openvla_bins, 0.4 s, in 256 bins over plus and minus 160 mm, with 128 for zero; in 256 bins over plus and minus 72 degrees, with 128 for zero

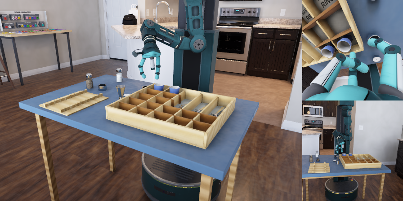R 12 -125 1170, 11 95 28, -5 -28 96, 50, tips 0 30 106, 45 26 152, -16 9 162. Base. Camera 415, 1 -93 -36

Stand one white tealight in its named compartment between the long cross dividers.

127 125 193 131 163 141 86 128 128 128 128 128 128 128 128 128 128 128 128
